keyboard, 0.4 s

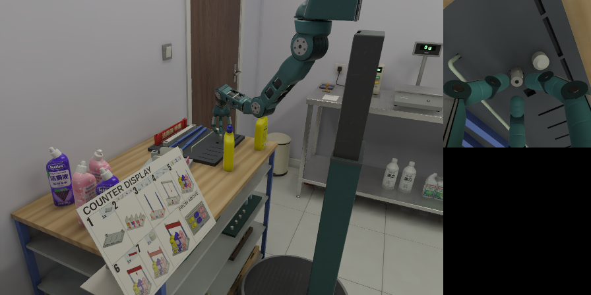R 12 648 1667, 0 100 -1, 9 -1 -100, 24, tips 0 -20 152, 17 10 152, -18 10 153. Base. Camera 718, 1 41 91, 100 -2 0

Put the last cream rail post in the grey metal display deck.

> f22 i1
